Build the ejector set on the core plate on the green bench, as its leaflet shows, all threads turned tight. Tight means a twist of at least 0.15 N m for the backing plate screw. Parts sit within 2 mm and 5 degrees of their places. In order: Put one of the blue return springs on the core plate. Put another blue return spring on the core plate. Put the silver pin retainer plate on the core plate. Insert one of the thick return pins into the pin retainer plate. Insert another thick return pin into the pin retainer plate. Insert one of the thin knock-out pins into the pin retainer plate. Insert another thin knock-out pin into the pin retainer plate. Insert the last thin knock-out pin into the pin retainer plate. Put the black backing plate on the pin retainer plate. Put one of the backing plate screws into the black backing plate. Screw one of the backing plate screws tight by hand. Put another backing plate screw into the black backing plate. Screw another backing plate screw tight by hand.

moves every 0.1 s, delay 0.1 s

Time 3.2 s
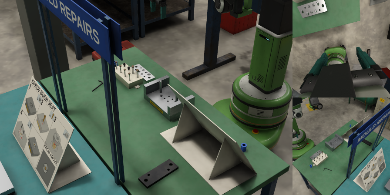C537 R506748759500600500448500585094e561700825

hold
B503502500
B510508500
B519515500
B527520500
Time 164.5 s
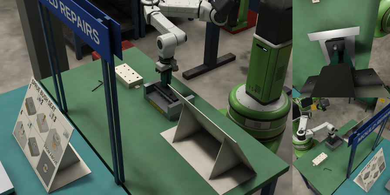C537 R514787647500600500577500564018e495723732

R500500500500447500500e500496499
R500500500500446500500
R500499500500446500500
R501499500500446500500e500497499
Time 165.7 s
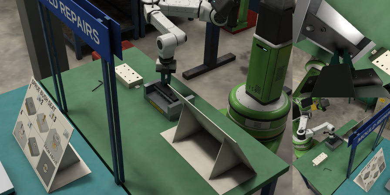C537 R514787647500600500400500505018e495721731

R500500500500446500500
R500499500500446500500e500496500
R500499500499446500500
R500500500500446500500
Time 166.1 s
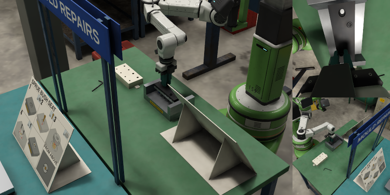C537 R514787647500600500427500431018e495720731

R500500500500447500500e500498499
R501500500500446500500
R500499501500446500500
R500500500500446500500e500498500
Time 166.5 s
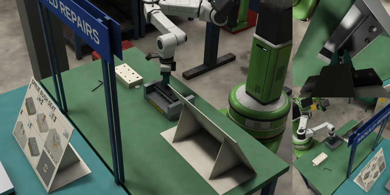C537 R514787647500600500489500401018e495719731

R500500500500446500500
R500500500500446500500
R500500500500446500500e500498501
R500499500500450500482
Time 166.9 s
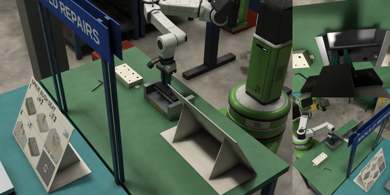C537 R514787647500600500571500430018e495719731

R501499500500466500500
R500500500500483500500
R500500500
hold
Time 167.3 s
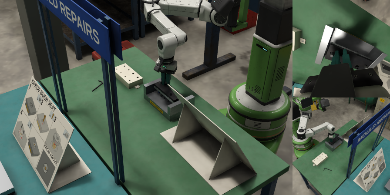C537 R514787647500600500594500466012e496719731

hold
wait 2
R500500500500522500500e500497500
R500500500500545500500
R500500500500553500500
